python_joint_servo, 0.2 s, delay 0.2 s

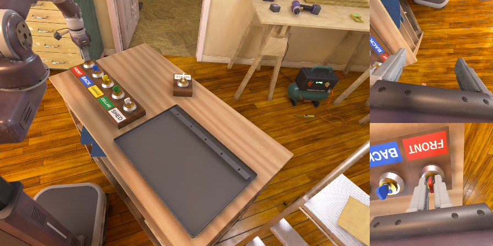R joints 0 70 25 41 0 45 55, 578 -192 892, -1 0 -100, 82 58 -1, 16. L joints -25 10 26 115 0 29 25, 346 59 1100, 0 0 -100, 0 100 0, 94. Torso joints 858. Base. Camera -446 -524 1555, 64 -13 -76, -12 -99 7
right.servo_j([0.005, 1.226, 0.432, 0.712, -0.002, 0.781, 0.955])
right.gripper.move(0.016)
left.servo_j([-0.428, 0.177, 0.461, 2.001, -0.001, 0.501, 0.428])
left.gripper.move(0.094)
torso.move(0.858)
base.move(0.000, 0.000, 0.000)

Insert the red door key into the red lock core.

right.servo_j([0.004, 1.163, 0.450, 0.753, -0.001, 0.787, 0.955])
right.gripper.move(0.031)
left.servo_j([-0.428, 0.177, 0.461, 2.001, -0.001, 0.500, 0.428])
